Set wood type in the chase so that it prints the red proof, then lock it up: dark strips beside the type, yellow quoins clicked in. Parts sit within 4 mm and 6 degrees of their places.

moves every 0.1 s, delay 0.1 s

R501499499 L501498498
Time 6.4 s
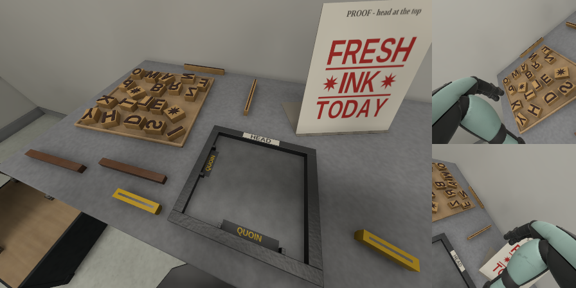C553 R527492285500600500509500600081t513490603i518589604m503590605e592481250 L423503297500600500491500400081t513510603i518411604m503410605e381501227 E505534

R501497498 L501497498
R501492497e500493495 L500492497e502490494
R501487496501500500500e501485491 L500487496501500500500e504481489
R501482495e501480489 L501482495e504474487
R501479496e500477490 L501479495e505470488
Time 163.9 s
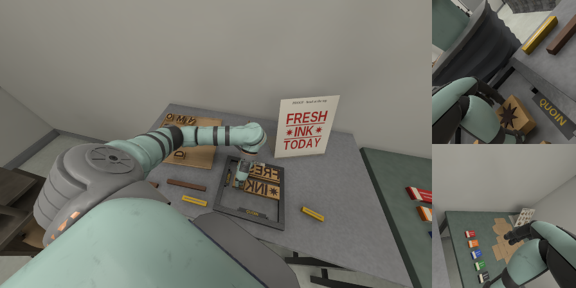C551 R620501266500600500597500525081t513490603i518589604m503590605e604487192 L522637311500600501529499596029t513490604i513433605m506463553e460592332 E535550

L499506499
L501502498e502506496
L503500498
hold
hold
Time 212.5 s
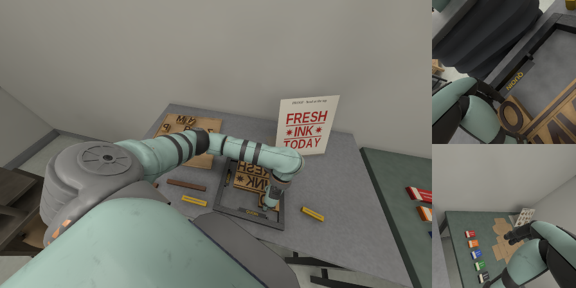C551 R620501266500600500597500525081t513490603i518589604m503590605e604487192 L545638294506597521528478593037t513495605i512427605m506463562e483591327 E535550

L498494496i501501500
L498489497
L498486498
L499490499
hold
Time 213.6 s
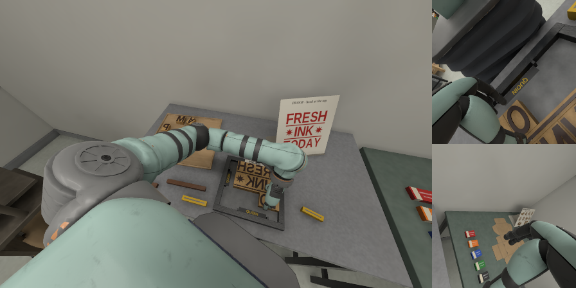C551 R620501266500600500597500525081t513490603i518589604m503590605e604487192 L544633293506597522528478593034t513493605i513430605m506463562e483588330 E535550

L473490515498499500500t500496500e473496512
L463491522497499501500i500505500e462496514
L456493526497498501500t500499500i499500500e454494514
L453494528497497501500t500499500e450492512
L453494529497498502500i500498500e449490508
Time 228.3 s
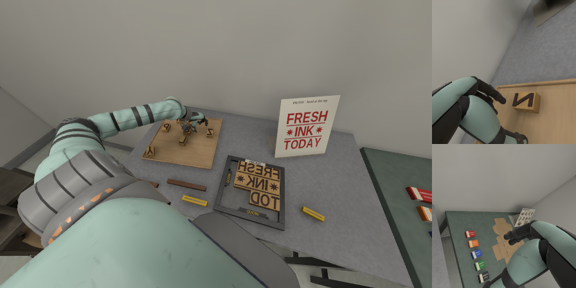C552 R620501266500600500597500525081t513490603i518589604m503590605e604487192 L478629383505600504424507435037t513495605i513427606m506464562e403572320 E535550

L473504541498486503500
L475503537498487503500
L482502527499490502500
L490501516500494502500
L496500506
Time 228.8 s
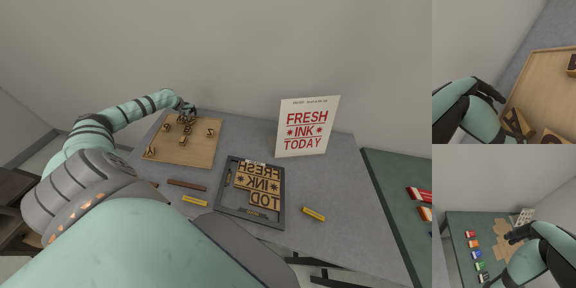C552 R620501266500600500597500525081t513490603i518589604m503590605e604487192 L465631403501600500441501419037t513495605i513427606m506464562e410573325 E535550

hold
hold
hold
L500498499
hold
L500502499
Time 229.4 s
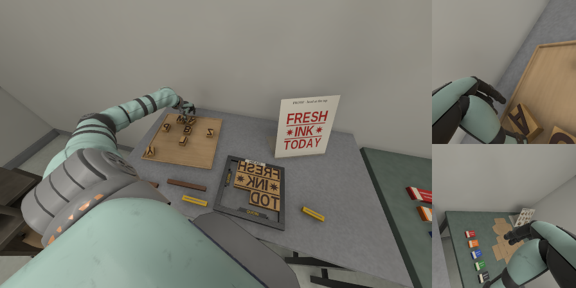C552 R620501266500600500597500525081t513490603i518589604m503590605e604487192 L463632406500600500444500417037t513495605i513427606m506464562e412574326 E535550

L500508499
L500512499
L500512499
L500510499
L501507499
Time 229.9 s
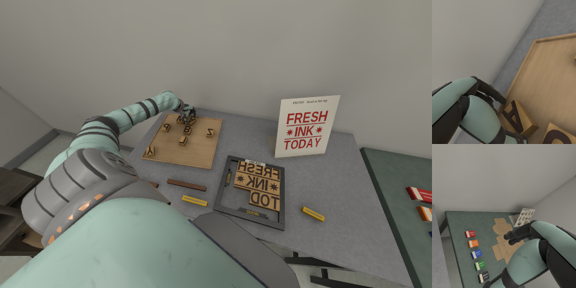C552 R620501266500600500597500525081t513490603i518589604m503590605e604487192 L463636406500600500444500417037t513495605i513427606m506464562e413577326 E535550

L501503498
L500500498
hold
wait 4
L501497499
hold
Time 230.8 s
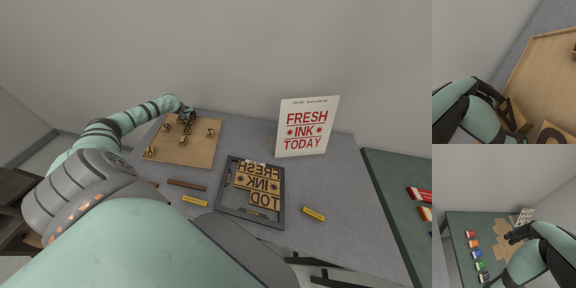C552 R620501266500600500597500525081t513490603i518589604m503590605e604487192 L463639406500600500444500417037t513495605i513427606m506464562e414578326 E535550

L500498498
hold
hold
L500498499t500495500i500503500
hold
Lt500495500
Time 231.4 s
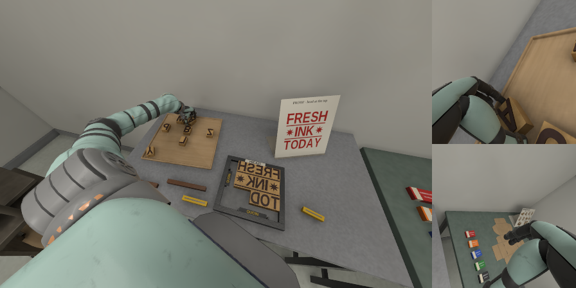C552 R620501266500600500597500525081t513490603i518589604m503590605e604487192 L463639406500600500444500417036t513494605i513427606m506464562e414578326 E535550

Lt500496500i500503500
Lt500496500
Lt500498500
Lt500492499i500508499m500500498
Lt501485498i501515498m500500497
L500496499t501484498
L500492499t501482497i502517498m500500497
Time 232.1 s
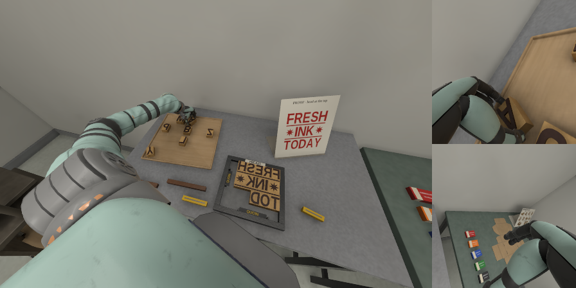C552 R620501266500600500597500525081t513490603i518589604m503590605e604487192 L463639406500600500444500417029t513489605i513431605m506464560e414578326 E535550

L500486498m500500497
L501479498
L502476496500502499500m500500497
L505478491500506499500
L508483485500511500500
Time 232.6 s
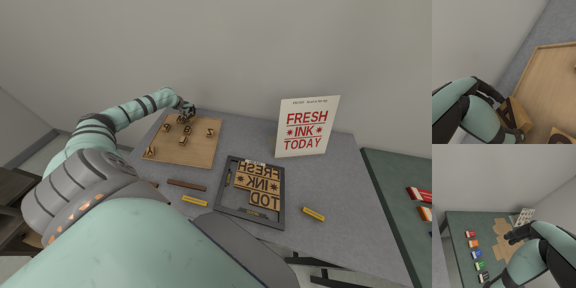C552 R620501266500600500597500525081t513490603i518589604m503590605e604487192 L464631405500600500442501418028t513488604i513431606m506464556e411574326 E535550

L511489479500515500500m500500498
L513494475499517500500
L514496473499518500500
L514497473500519500500m500499499
L514497473500519500500
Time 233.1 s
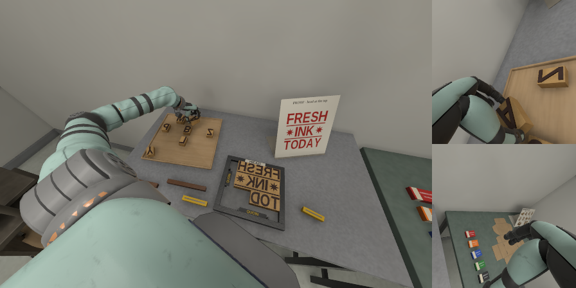C552 R620501266500600500597500525081t513490603i518589604m503590605e604487192 L470627393500600500420500439028t513488604i513431606m506464554e407570324 E535550

L514497473499519500500
L515497473499519499500
L515497473500519499500
L515496473500519500500
L514496474499519500500
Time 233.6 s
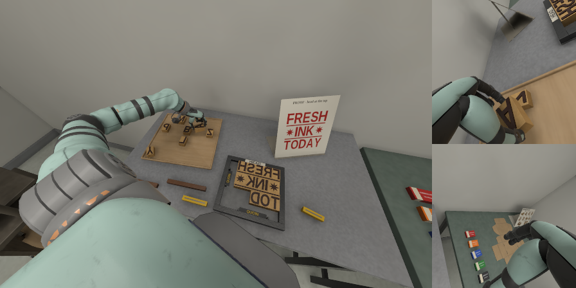C552 R620501266500600500597500525081t513490603i518589604m503590605e604487192 L478626379500600501404500472029t513488604i513431606m506463553e406571322 E535550

L514497473499519500500
L514497473500519500500
L514496474500518500500
L515496474499518500500
L515497473499519500500
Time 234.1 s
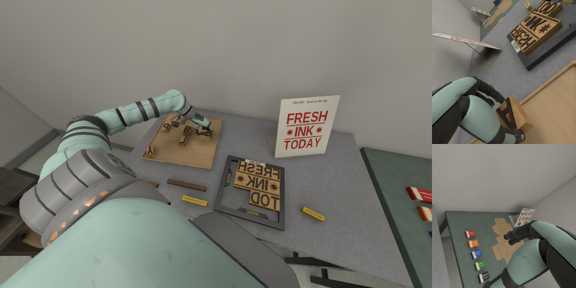C552 R620501266500600500597500525081t513490603i518589604m503590605e604487192 L486625365500600500400500507029t513488604i513431606m506463553e407573323 E535550

L514497473500519500500
L514497474500518500500
L514497473499518500500
L514499473499519500500
L514500474500519500500
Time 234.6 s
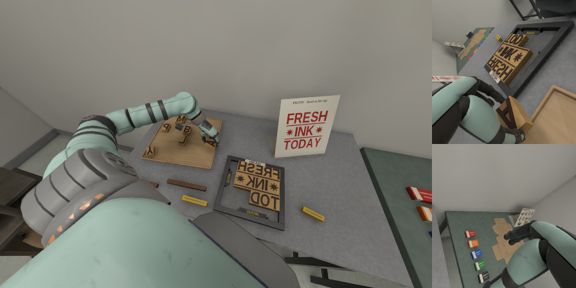C552 R620501266500600500597500525081t513490603i518589604m503590605e604487192 L493624352500600500408500539029t513488604i513431606m506463553e411575326 E535550

L514501474500519500500
L514501473499519500500
L514501473499518500500
L514502473500518499500
L514502474500519500500
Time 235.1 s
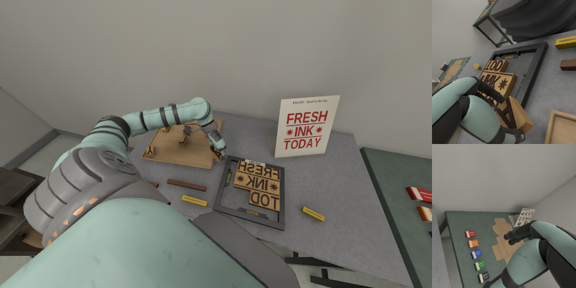C552 R620501266500600500597500525081t513490603i518589604m503590605e604487192 L502626336500600500430500572029t513488604i513431606m506463553e419579329 E535550

L514502474500519500500
L514502473500518500500e523512504
L514502473500518500500
L514501474500519500500
L514501474499519500500
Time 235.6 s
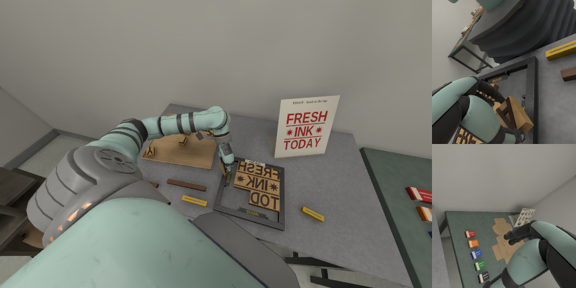C552 R620501266500600500597500525081t513490603i518589604m503590605e604487192 L509628323500600500457500590029t513488604i513431606m506463553e431585332 E535550

L514502473499518500500
L514502474500518500500
L514502474500519500500
L514502473500519500500
L514501473500518499500
